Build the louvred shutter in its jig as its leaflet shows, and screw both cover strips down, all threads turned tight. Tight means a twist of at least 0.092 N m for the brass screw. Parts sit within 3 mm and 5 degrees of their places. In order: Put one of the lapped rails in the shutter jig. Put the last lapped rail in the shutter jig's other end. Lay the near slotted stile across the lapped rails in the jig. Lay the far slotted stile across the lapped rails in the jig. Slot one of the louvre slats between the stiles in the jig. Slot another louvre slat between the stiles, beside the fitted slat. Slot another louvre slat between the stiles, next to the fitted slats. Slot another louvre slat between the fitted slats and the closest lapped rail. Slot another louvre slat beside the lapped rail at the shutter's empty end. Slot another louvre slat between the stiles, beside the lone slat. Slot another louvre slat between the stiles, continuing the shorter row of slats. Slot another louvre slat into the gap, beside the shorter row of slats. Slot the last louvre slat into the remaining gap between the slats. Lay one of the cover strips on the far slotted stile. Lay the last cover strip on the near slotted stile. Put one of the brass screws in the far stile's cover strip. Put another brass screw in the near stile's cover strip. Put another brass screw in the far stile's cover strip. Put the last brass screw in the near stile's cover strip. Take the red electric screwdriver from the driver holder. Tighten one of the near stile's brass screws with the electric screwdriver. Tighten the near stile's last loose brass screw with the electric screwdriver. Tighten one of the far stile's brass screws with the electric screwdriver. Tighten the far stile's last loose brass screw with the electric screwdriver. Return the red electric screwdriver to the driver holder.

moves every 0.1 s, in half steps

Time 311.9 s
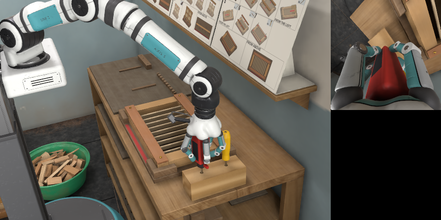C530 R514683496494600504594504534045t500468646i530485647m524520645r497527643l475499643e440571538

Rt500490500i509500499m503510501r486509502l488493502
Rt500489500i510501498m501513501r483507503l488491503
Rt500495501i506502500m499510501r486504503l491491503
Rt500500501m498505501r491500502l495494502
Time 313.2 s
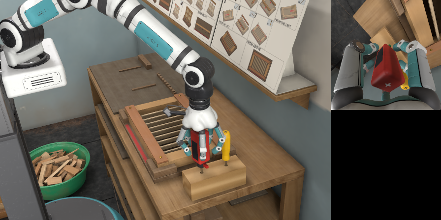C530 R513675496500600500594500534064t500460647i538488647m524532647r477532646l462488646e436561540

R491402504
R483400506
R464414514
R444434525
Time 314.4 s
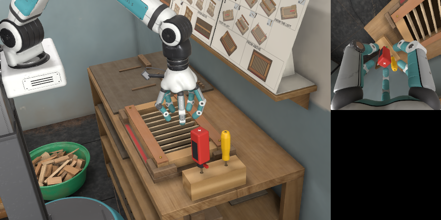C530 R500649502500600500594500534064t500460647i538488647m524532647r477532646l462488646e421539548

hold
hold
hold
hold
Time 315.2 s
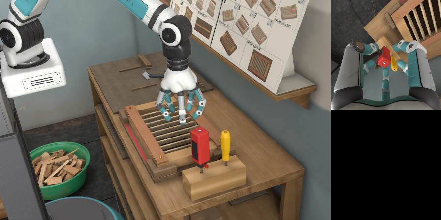C530 R500649502500600500594500534064t500460647i538488647m524532647r477532646l462488646e421539548

done
